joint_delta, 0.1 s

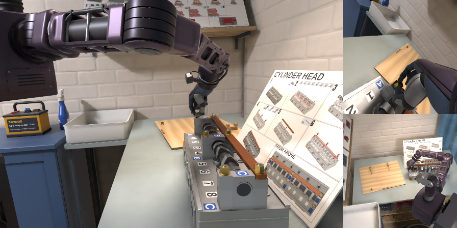R joints 73 84 -86 94 121 -57 -64, 420 -361 132, 0 0 -100, 49 87 0, 3, tips 14 27 90, 16 48 92, 5 37 58, -8 34 53, -17 33 48. Torso joints 693. Base. Camera -168 -767 294, 73 65 -21, 65 -76 -5

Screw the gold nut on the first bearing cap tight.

R500501500500500500500497t502503498i499498498m500500500r500500499l500500500
